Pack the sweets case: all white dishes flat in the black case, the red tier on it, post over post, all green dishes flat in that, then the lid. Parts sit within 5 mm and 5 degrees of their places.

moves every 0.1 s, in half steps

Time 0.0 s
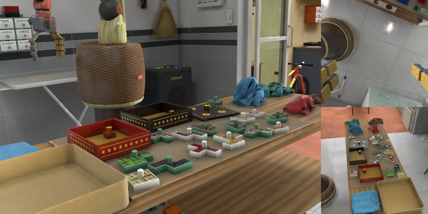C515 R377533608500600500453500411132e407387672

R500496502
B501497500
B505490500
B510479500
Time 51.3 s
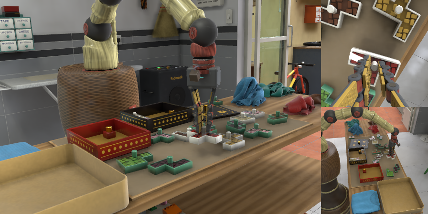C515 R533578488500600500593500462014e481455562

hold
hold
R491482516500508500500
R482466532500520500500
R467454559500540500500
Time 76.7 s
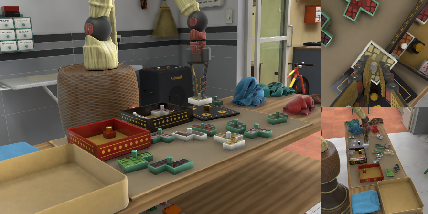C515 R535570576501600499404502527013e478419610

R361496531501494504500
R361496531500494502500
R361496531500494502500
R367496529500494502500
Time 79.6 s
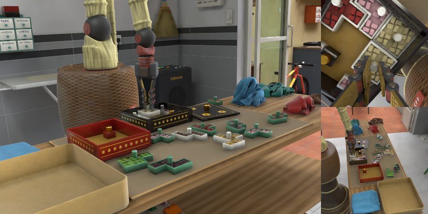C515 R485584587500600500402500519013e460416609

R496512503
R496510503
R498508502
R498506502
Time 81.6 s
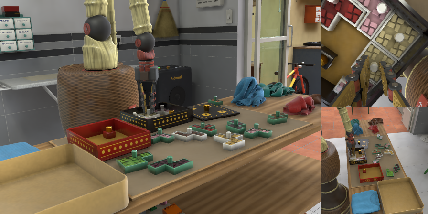C515 R484587587500600500402500519019e462418607

R500452498
R503444493
R514454477500498500500
R526474456
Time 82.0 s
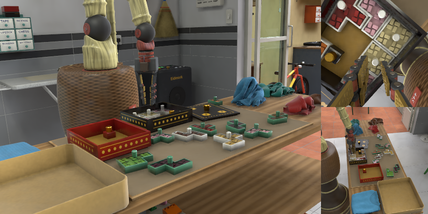C515 R485578586500600499402500519027e457412612

R543490425
R555498402
R564498388500498500500
R565498384
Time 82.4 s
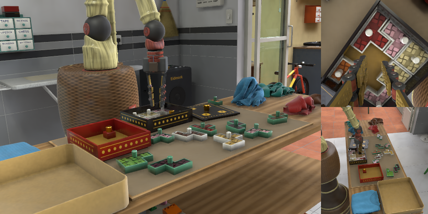C515 R496577567499600501402499518027e462417603

R567496381500498498500
R567498383
R569498383498498498500
R568500385
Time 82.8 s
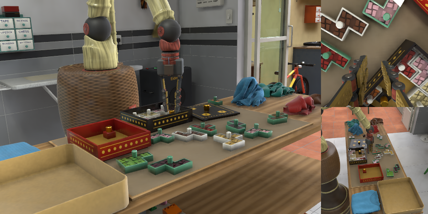C515 R511577543500600501401499517027e470425590

R560510397498496498500
R551518413
R535516438
R521508463
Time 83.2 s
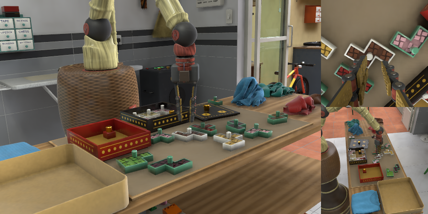C515 R522580524500600502401499515027e476436579

R508500486
hold
hold
R500496502
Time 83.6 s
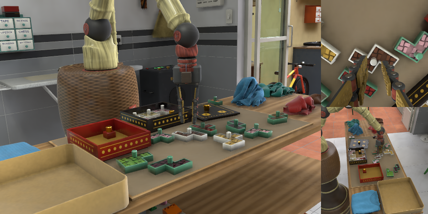C515 R523581522500600501401500515027e476437578

hold
hold
R501496504
hold
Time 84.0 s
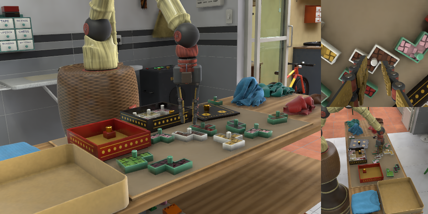C515 R523581521500600500401500515027e477437578

hold
R499496504
hold
hold
R499506504
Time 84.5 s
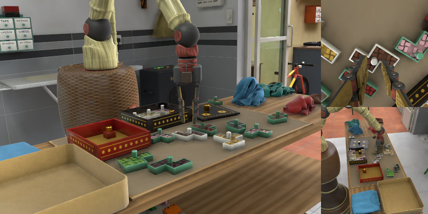C515 R523581522500600500401500515027e477437578

R499516506
R499524506
R501526504
R499526504
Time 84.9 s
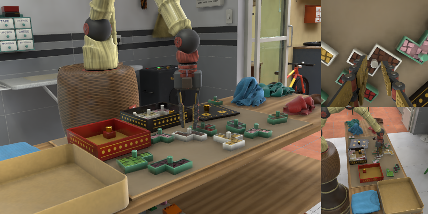C515 R523586522500600501401500515027e478439577

R499524504
R498514502
R498506502
hold
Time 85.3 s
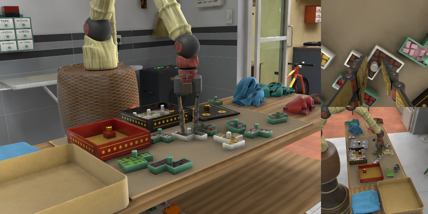C515 R523590522500600500401500515027e479442576

hold
R498496502500500500473
hold
hold
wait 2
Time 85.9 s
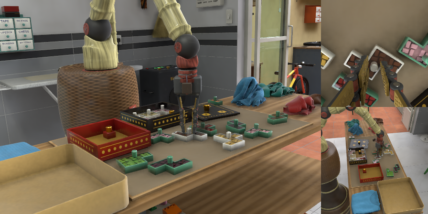C515 R523590522500600501401500515019e479442576

hold
hold
hold
R499494504
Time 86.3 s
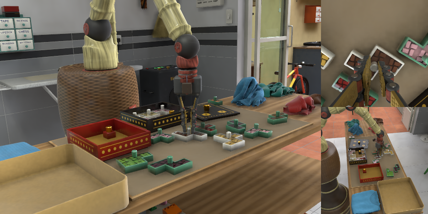C515 R523590522500600501401500515013e479442576

R501486504
R500476502
R500460500
R498450502
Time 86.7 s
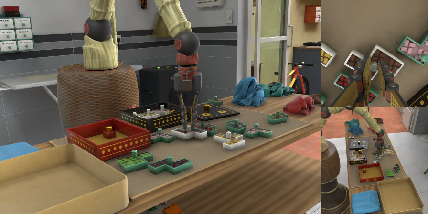C515 R523586523500600501401500515013e478440577

R500448502
R498458502
R498476502
R498490502
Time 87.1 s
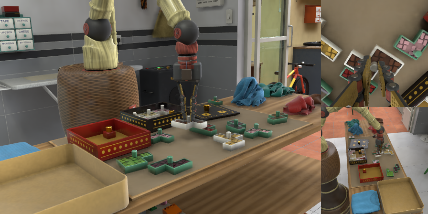C515 R523578522500600500401500515013e476435579

hold
hold
hold
hold
hold
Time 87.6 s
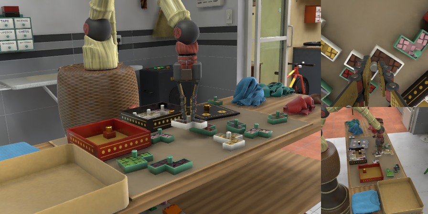C515 R523578522500600501401500515013e476435579

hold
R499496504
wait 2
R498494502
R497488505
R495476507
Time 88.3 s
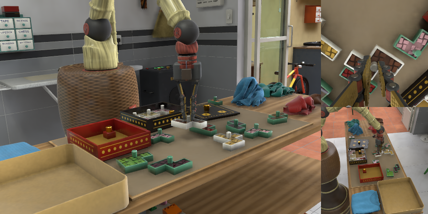C515 R523578523500600501401500515013e476435580

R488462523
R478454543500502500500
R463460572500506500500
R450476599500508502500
